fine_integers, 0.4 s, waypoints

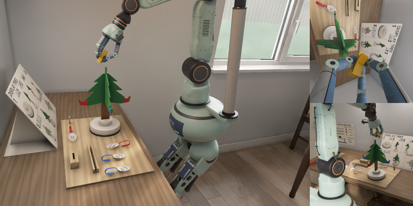R 445 -60 1149, 50 -2 -87, 76 -46 45, 8, tips 0 -22 147, 5 5 146, -6 5 145. Base. Camera 666 949 1372, -42 -82 -39, -90 42 9
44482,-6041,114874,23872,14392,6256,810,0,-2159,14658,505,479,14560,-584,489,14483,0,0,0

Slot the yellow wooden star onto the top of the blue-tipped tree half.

41689,-4318,113713,19116,18417,5787,0,0,-371,13857,-1101,-729,13356,1053,-588,13308,1,-18,1
